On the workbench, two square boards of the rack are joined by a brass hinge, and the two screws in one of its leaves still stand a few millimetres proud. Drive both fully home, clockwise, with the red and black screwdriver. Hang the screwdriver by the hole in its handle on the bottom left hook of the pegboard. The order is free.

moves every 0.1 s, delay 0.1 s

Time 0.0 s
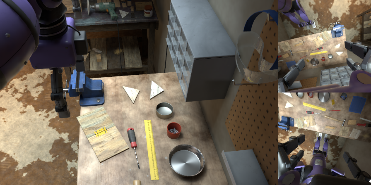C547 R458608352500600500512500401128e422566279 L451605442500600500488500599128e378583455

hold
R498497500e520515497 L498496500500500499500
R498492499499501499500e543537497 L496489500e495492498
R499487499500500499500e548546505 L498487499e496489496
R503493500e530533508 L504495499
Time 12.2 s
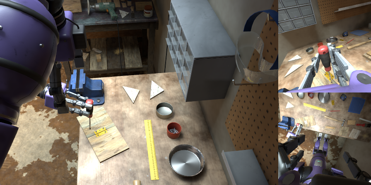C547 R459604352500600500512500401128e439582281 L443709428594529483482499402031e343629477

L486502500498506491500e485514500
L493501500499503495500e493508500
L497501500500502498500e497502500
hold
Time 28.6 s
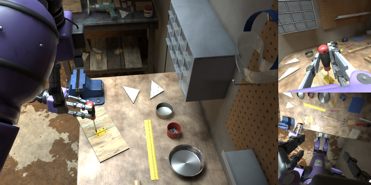C547 R458604353500600500512500401128e440583281 L445714430595516475476495403031e359633479

L502504504501535501500
Re500500500 L503504505501535501500e518503499
L504504504501539501500e538509498
L505505503502545501500e555518495
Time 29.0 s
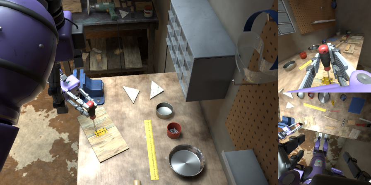C547 R458604352500600500512500401128e440583281 L446714431569516429429495430031e360630478

L506505502502548501500e566525489
L506506501502547501500e575528480
Re498497499 L505506500502544499500e583524467
L504506499502539499500e582520456
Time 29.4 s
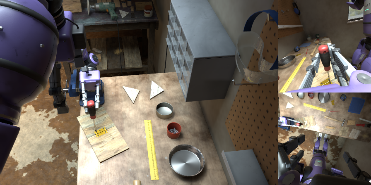C547 R458604353500600500512500401128e440583281 L448714432506516402400495493031e388639473

L503505498502529499500e561515460
L502505499502515499500
hold
hold
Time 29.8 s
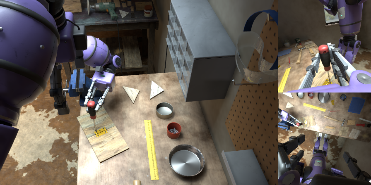C547 R459604352500600500512500401128e439582280 L449714432472517405404494527031e413645459

hold
L500500500501496500500
L499496501500491500500
L497495502499481500500
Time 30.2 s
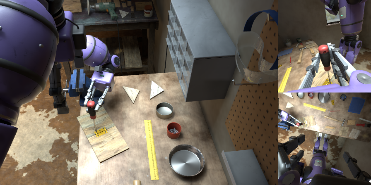C547 R459604352500600500512500401128e439582280 L449714432477517404403495523031e412645460

L495497501500470500500e449475531
L493499500500459500500e427472536
L494499500500452500500e413474532
L495499499500450500500e414478522
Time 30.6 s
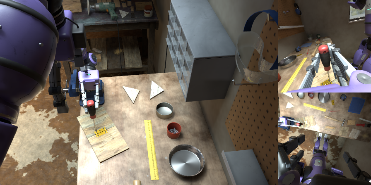C547 R458604353500600500512500401128e439582280 L447713432526516405404496473031e391634472

L496498498500451500500e425484512
L495500497500456501500e447491505
L496500497500463501500e470496501
L497500497499466501500
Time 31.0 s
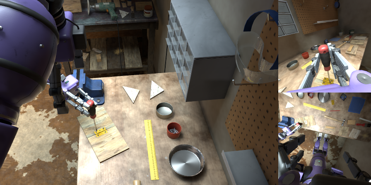C547 R458604352500600500512500401128e439582281 L446712431581516444444496417031e360628478

L497502496499466501500
L499500496500465500500
L499501496500465500500
L499504496500465501500
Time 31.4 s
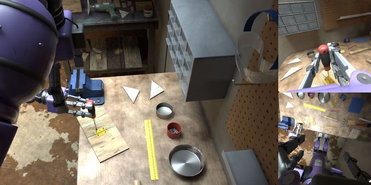C547 R458604352500600500512500401128e439582280 L445711429598516492493495400031e360632478

L499505497500468501500
L499505498500480500500
L499505499500493500500
L499505500
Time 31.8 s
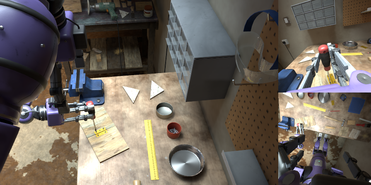C547 R459604352500600500512500401128e439582281 L445713428594517528530495405031e376651477

L499504500499503501500
L500504501499515501500
L501504503500528501500
L500503504500534501500
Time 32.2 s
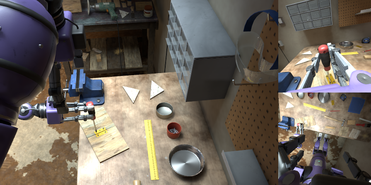C547 R458604352500600500512500401128e439582280 L445714428598516514515495401031e373647478

L500503504500536501500
L500503504501536501500
L501503504501535501500
L503504505501535501500
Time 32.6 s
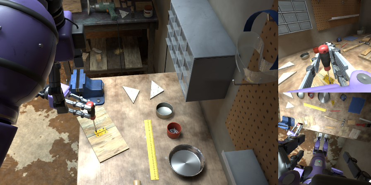C547 R458604352500600500512500401128e439582280 L445714430591516463463495407031e358630478

Re500500501 L503504505501535501500e517503500
L504504504501540501500e536509498
L506505503502545501500e553517495
L506505502502547501500e565524489
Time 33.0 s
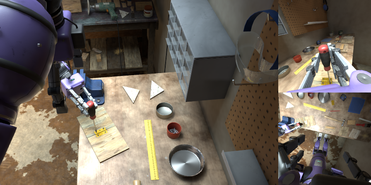C547 R458604352500600500512500401128e439582280 L446714432556516419418496443031e365631478

L505506501502547500500e575528480
L505506500502544499500e583524467
L505506499503539500500e583520457
L504505498503529499500e561515461
